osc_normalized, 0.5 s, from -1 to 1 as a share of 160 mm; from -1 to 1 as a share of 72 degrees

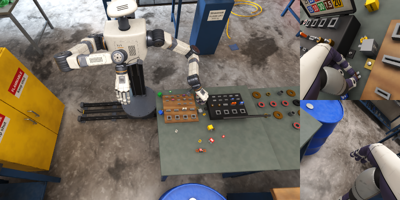R 520 19 1220, 0 0 -100, 100 0 0, 96, tips 15 -12 123, 21 106 124, 4 106 125, -13 107 122, -28 104 102. L 432 524 899, 0 0 -100, -63 -77 0, 0, tips 15 -39 123, 16 -57 124, 6 -43 72, -10 -40 64, -22 -40 58. Base. Camera 1036 154 2019, -50 -1 -86, 5 100 -4

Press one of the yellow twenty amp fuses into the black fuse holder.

[0.000, 0.000, 0.000, 0.000, 0.000, 0.000, -1.00, 0.000, 0.000, 0.000, 0.000, 0.000, 0.000, 0.000, 0.000, 0.000, 0.000, 0.000, 0.000, 0.000, 0.000, 0.000, 0.000, 0.003, 0.147, 0.000, 0.000, 0.000, 1.00, 0.005, -0.036, -0.013, 0.009, 0.036, -0.011, 0.001, -0.001, -0.030, 0.001, 0.001, -0.028, 0.006, -0.008, -0.022, 0.000, 0.000, 0.000]
